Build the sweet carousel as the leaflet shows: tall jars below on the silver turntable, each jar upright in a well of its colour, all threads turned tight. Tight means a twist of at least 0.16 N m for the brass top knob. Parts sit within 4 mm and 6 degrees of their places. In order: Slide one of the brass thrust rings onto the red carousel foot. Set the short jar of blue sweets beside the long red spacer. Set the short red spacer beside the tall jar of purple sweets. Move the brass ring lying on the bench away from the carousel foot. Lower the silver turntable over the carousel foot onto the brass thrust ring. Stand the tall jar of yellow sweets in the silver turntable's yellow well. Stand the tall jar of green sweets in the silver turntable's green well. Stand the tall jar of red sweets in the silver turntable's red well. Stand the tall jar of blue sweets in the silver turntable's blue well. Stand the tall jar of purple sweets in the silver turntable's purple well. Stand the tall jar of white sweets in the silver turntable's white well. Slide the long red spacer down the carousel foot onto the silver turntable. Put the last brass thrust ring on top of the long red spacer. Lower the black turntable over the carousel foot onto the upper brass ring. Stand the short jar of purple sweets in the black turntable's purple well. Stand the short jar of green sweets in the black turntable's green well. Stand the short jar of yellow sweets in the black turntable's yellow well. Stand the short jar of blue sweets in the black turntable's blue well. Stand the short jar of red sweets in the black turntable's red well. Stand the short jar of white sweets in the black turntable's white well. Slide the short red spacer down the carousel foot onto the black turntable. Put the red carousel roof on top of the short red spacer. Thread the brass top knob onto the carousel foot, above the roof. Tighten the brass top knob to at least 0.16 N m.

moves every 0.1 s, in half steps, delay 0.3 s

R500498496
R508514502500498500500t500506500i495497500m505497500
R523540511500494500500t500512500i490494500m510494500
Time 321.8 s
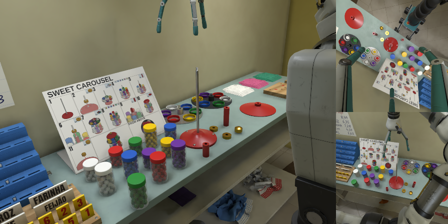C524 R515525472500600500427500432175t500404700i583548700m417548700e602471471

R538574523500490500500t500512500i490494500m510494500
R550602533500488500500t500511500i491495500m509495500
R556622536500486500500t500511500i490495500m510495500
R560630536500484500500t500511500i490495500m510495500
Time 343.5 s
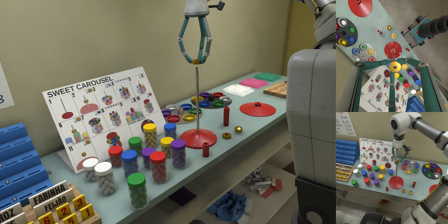C524 R524552474501600500455500411031t500482699i520511700m479513700e611490487

R501512498
R501512498
R501512498
R499512497
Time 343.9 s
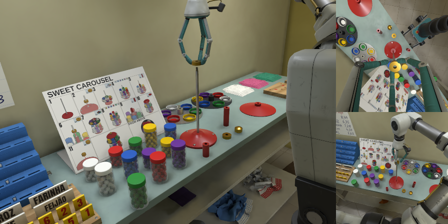C524 R524553475500600500455500411031t500482699i520511700m479513700e612490487

R499512497
R500512496
R500512496
R500510496
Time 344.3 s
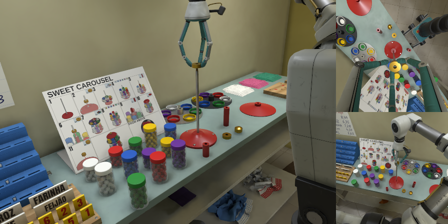C524 R524556475499600500455500411031t500482699i520511700m479513700e612491488

R499510497
R499510497
R501508498
hold
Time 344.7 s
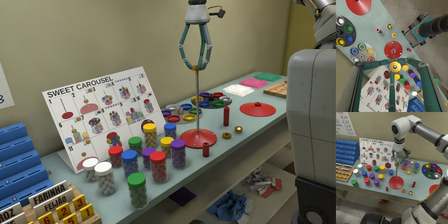C524 R524558475500600500455500411031t500482699i520511700m479513700e612492488

hold
hold
R500498496
hold
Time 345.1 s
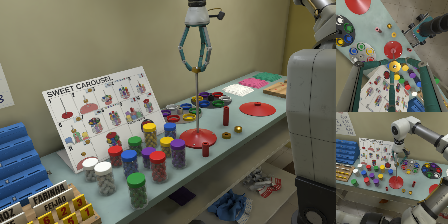C524 R524560475499600500455500411031t500482699i520511700m479513700e612493488

hold
hold
hold
hold
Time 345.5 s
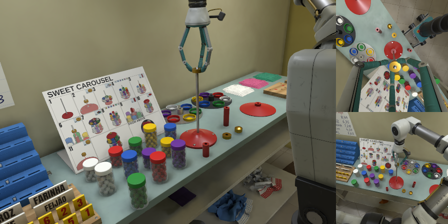C524 R524560475499600500455500411031t500482699i520511700m479513700e612493488

R500498496
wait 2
R501526498488500505500
R502558501477500511500e532552525
R504586506466500515500
R505598507463500517500
R505604504464500518500
R505608504470500516500
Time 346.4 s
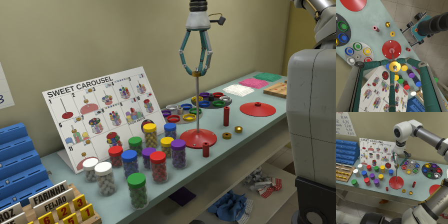C524 R524565475497600494455493411031t500482699i520510700m479513700e614496490

R502612501479500512500
R501616498
R500620496e501554512
R500622496e498546513
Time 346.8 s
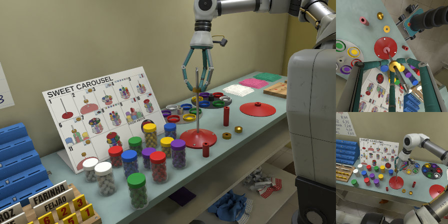C524 R525581475488596475457472414031t500482699i520510700m479513700e622510495

R500622496
R500620496
R500614496
R500602496
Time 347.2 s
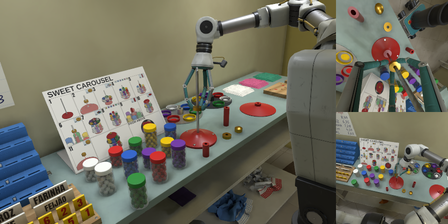C524 R524600475486595472457469415030t500482699i520510700m479513700e623519498

R500576496
R500550496
R500526496
hold
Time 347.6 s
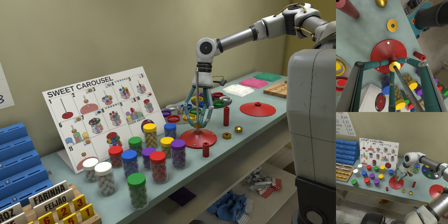C524 R524618475486595472457469415030t500482699i520509700m479512700e621526499

hold
R500502496t500501501i499503499m503497499
Rt500501502i498504498m505496498
Rt500501503i497505497m507494498
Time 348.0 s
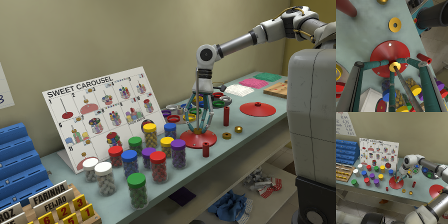C524 R525623475486595472457469415030t500482699i520510700m479513700e620529499

Rt500501502i496502498m506497498
R498504495498502499500t500500499i499498500m502501500
Rt500499498i501496501m499503500
Rt500498498i501497501m498503500
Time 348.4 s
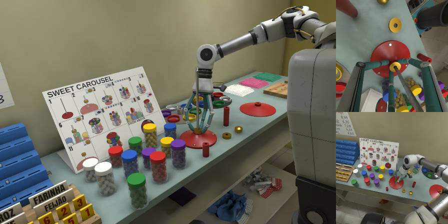C524 R525622475486595473457469415031t500483700i521515699m479509700e620529499

R500498496500500500500t500497500i501500501m498503500
R502476496t500496500i502501500m498502500
R503450504t500491501i504503500m496503500
R513424524t500485501i508505500m492505500e532470493
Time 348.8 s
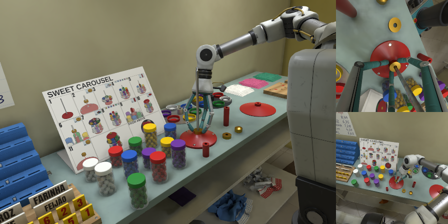C524 R524623475486595472456469416033t500482698i523512700m477512700e620529499

R523412549t500483501i511507500m488508500
R513418573503500499500i508505500m492505500
R491430587506500496500m497502500
R454456589512500495500i500501500
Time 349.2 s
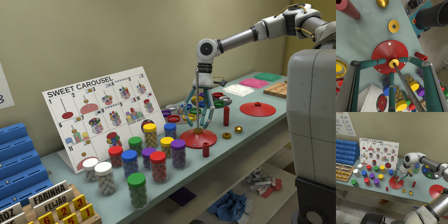C524 R525616477486595472457469415051t500469699i529516700m471516700e621527499

R420480581515498492500
R396498563519498489500
R384506537523500489500
R387508489526500488500
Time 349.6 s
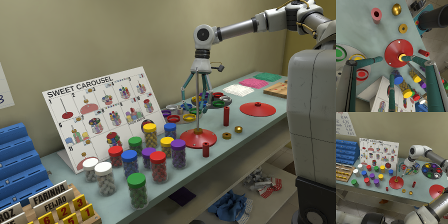C524 R523606490488596476456473414066t500461700i534520700m466520700e622522498

R402510441526500488500e377470473
R423510402525500490500e394464471
R439510383522500491500e407464468
R456516390517500493500e423474471
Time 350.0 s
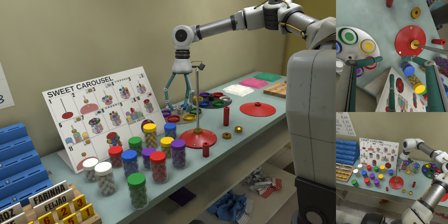C524 R507607496494599486455485412065t500461700i534520700m466519700e601520497

R470522412512500495500
R482520445
R493510470504500500500
hold
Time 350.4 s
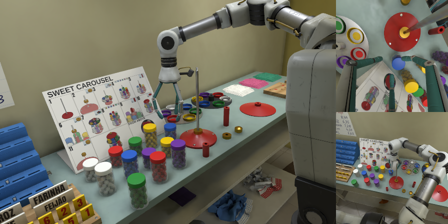C524 R497610481500600498455498411065t500461700i534520700m466519700e585514492

hold
hold
R499498497
hold
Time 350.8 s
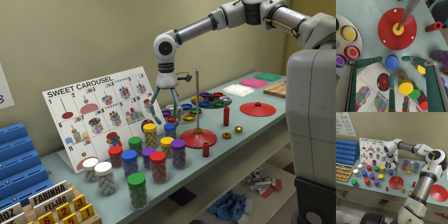C524 R496612476500600500455500411065t500461700i534520700m466519700e580513490

hold
R499498497
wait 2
R499510497t500505500i495497500m505498500
R499522497
R499532497t500505500m505497500
R499530497t500505500i495497500m505497500
R501522498t500505500i495497500m505497500
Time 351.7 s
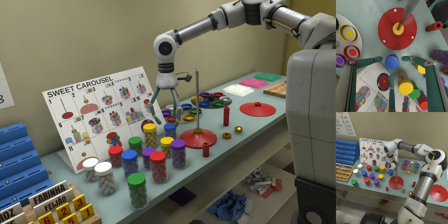C524 R496612476500600500455500411064t500462700i533519700m467519700e580513490

Rt500505500i495497500m505497500
Rt500505500i495497500m505497500
Rt500503499i496497499m504498499
Rt500509497i488493496m512493496
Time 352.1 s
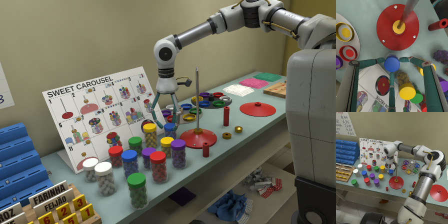C524 R495617476500600500455500411049t500469700i527516700m473516700e579516491

Rt500515495i480488493m520488493
Rt500517495i478487492m522487492
Rt500516496m521487493
R499492497
R500464500
R505436507i479487493
R522426537500502500500
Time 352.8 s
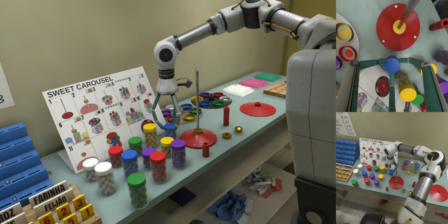C524 R496618476500600500455500411043t500472699i524514699m476514699e579516491

R543438568500504500500
R560462596500506500500
R572482608500506500500
R583492607500506500500e587508522
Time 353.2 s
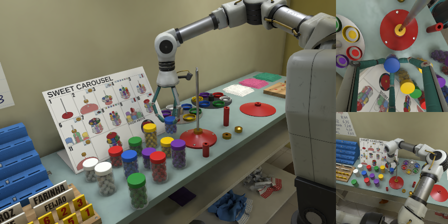C524 R497610479500600500455500411043t500472699i524514699m476514699e581513491

R597496598500506500500
R610496580501506498500
R622496564501506498500
R630498548501506498500
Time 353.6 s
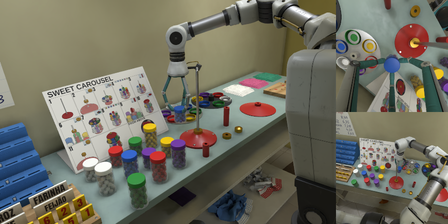C524 R508607496500600500452500412043t500472699i524514699m476514699e594513495

R631502537501506498500
R613528524
R585552517e578546505
R549562508500502500500
